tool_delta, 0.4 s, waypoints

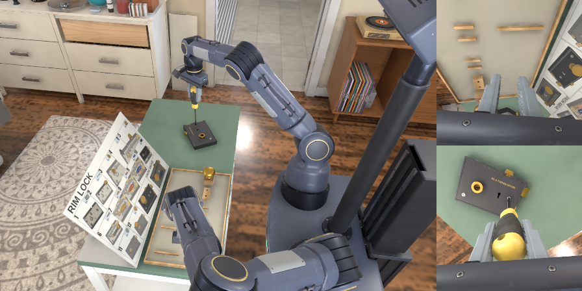R -79 766 1086, 0 100 0, -77 0 64, 33. L -92 833 577, -9 86 51, -97 -19 14, 22. Base. Camera 948, 2 69 72, 100 -3 0

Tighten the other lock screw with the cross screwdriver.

R500500502500500587467 L500500500499500499500 B500500500
